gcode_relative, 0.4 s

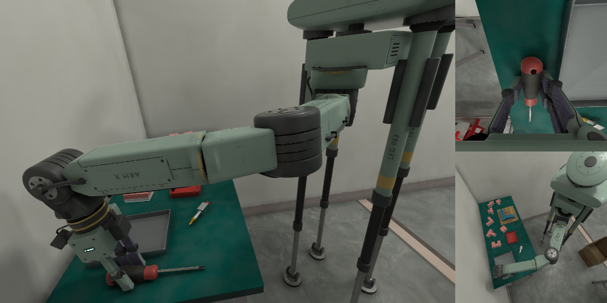R 818 -117 22, -14 9 -99, -56 -83 0, 33. Base. Camera 828 260 414, -57 -72 -41, -76 65 -7

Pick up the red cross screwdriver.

G91 G1 X0.0 Y-0.1 Z8.2 A0.0 B0.0 C0.0 S23.7
